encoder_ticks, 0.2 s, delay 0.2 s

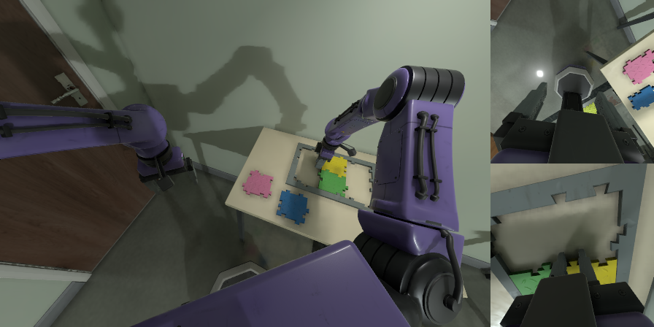R joints 128 28 -20 88 10 -41 -72, 466 -511 17, 0 0 -100, 76 -65 0, 26. L joints 163 3 29 115 4 -61 51, 414 90 227, 0 0 -100, 0 -100 0, 94. Torso joints 711. Base. Camera 121 -24 639, 58 -19 -79, -31 -95 0
3509,2363,1819,3048,2166,1580,1228,26,3906,2080,2373,3353,2088,1349,2633,94,711,0,0,2048

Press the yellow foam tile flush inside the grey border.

3547,2419,1776,3016,2154,1530,1195,26,3905,2078,2374,3352,2089,1348,2635,94,711,0,0,2048
